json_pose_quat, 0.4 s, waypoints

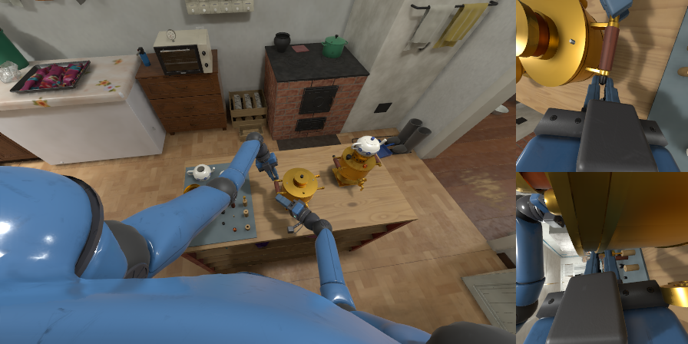R 498 18 164, 48 86 -17, 10 -24 -97, 12. L 607 62 167, -17 -50 -85, -35 84 -42, 13. Base. Head 14 56. Camera 100 19 945, 55 14 -83, 25 -97 0
{"right": {"position": [0.498, 0.018, 0.164], "rotation": [0.605, -0.754, 0.117, -0.227], "gripper": 0.012}, "left": {"position": [0.607, 0.062, 0.167], "rotation": [0.126, 0.150, -0.950, 0.243], "gripper": 0.013}, "base": [0.000, 0.000, 0.000], "head": [0.251, 0.971]}

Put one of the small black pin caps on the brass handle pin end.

{"right": {"position": [0.498, 0.018, 0.165], "rotation": [0.605, -0.753, 0.118, -0.228], "gripper": 0.000}, "left": {"position": [0.617, 0.066, 0.167], "rotation": [0.125, 0.150, -0.950, 0.242], "gripper": 0.000}}
